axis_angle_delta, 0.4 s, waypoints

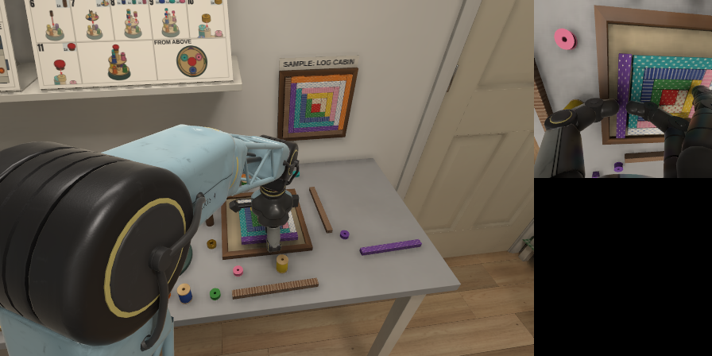R 628 -39 29, 6 4 -100, 93 37 7, 10, tips 0 -18 158, 30 115 165, 0 15 161, -30 116 164. Camera 92 -165 679, 75 19 -63, 25 -97 1

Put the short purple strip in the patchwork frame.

position: 0.4 0.1 -0.4; rotation: -0.70 0.38 0.61 0.8; gripper: 0.0; thumb: 0.0 0.3 -0.1; index: 0.0 0.0 0.0; middle: 0.0 -0.4 -0.2; ring: 0.0 0.2 -0.2
